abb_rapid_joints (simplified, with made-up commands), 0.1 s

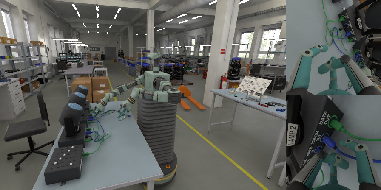R joints 66 4 -76 74 54 -93 -83, 671 31 890, 64 0 -77, -77 0 -64, 40, tips 0 29 102, 24 14 147, -24 14 146. L joints 97 83 -99 133 76 -75 -100, 473 383 1019, 65 0 -76, 76 0 65, 36, tips 0 -28 102, 22 -12 147, -21 -13 147. Torso joints 387. Base. Camera 584 1410 1505, -27 -92 -29, -96 28 1
T_ROB_R: MoveAbsJ [65.9,4.3,-76.3,74.1,54.4,-92.7,-83.3], v10, fine, tool0;
T_ROB_R: g_MoveTo 40.2;
T_ROB_R: Set_thumb [0.0,28.6,102.3];
T_ROB_R: Set_index [24.2,14.0,147.1];
T_ROB_R: Set_middle [-24.0,13.9,146.3];
T_ROB_L: MoveAbsJ [96.5,82.7,-99.3,133.1,75.5,-74.9,-99.7], v10, fine, tool0;
T_ROB_L: g_MoveTo 35.8;
T_ROB_L: Set_thumb [0.0,-28.1,102.2];
T_ROB_L: Set_index [21.6,-12.3,147.0];
T_ROB_L: Set_middle [-21.3,-12.5,146.7];
Set_torso [387.2];
Set_base [0.0,0.0,0.0];

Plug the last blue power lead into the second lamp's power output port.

T_ROB_R: MoveAbsJ [66.0,4.2,-76.3,73.7,54.4,-92.4,-83.6], v20, fine, tool0;
T_ROB_R: g_MoveTo 40.3;
T_ROB_R: Set_thumb [0.0,28.4,101.5];
T_ROB_R: Set_index [24.3,13.7,147.5];
T_ROB_R: Set_middle [-24.1,14.0,146.3];
T_ROB_L: g_MoveTo 35.9;
T_ROB_L: Set_thumb [0.0,-28.8,101.8];
T_ROB_L: Set_index [21.4,-12.6,147.0];
T_ROB_L: Set_middle [-21.5,-13.3,146.9];
Set_base [0.0,0.1,0.0];
